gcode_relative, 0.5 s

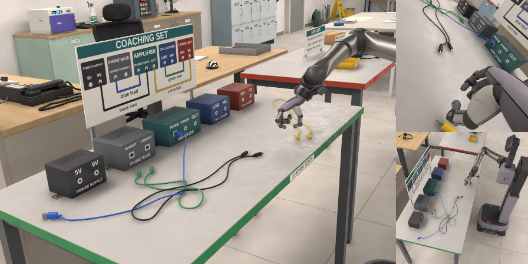R 433 115 46, -15 21 -97, 81 58 0, 12, tips 14 22 91, 15 57 92, 5 36 62, -8 34 56. Base. Camera -120 1411 546, 55 -76 -34, -82 -57 -6

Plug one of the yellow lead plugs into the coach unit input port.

G91 G1 X-0.3 Y-0.2 Z0.2 A0.0 B0.0 C0.0 S12.8
M100 (base) -27.8 -85.4 0.0
